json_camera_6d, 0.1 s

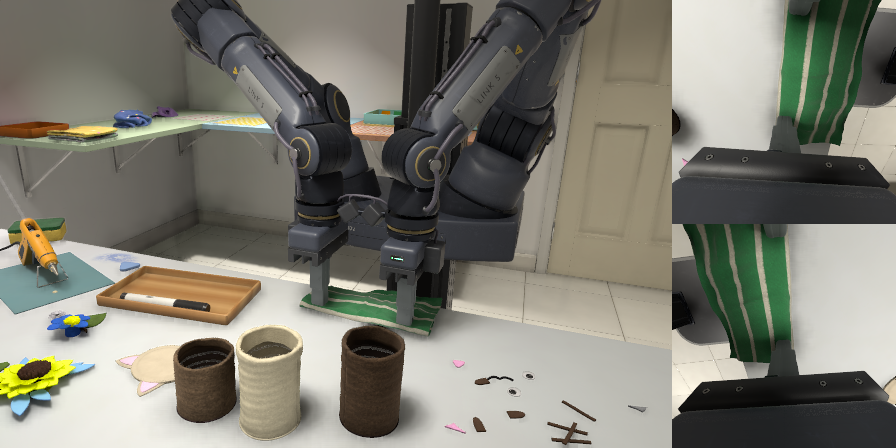R -25 109 756, -1 95 32, -40 29 -87, 0. L 98 128 702, -1 95 32, 40 -29 87, 0. Base. Camera 1105, 1 -95 -32
{"right": {"position": [-0.025, 0.109, 0.756], "rotation": [0.917, 0.135, -0.376, -0.399, 0.286, -0.871], "gripper": 0.000}, "left": {"position": [0.098, 0.128, 0.702], "rotation": [-0.916, -0.139, 0.377, 0.401, -0.287, 0.870], "gripper": 0.000}, "base": [0.000, 0.000, 0.000]}

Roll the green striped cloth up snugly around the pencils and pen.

{"right": {"position": [-0.030, 0.114, 0.744], "rotation": [0.917, 0.135, -0.375, -0.398, 0.285, -0.872], "gripper": 0.000}, "left": {"position": [0.092, 0.133, 0.690], "rotation": [-0.917, -0.138, 0.375, 0.399, -0.287, 0.871], "gripper": 0.000}, "base": [0.000, 0.000, 0.000]}
